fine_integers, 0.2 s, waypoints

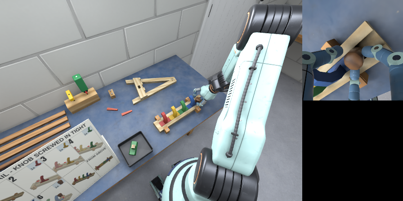R 318 -351 49, 32 10 -94, -90 -26 -34, 37, tips 0 -27 146, 22 13 146, -21 17 146. Base. Camera 34 173 760, 49 -30 -82, -51 -86 0
31833,-35102,4944,-22824,17112,-2938,3714,0,-2656,14644,2192,1325,14625,-2147,1725,14638,0,0,0

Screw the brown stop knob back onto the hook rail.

31994,-35141,5181,-25434,11182,-2220,3754,0,-2704,14643,2159,1255,14556,-2221,1756,14637,-25,-19,-2
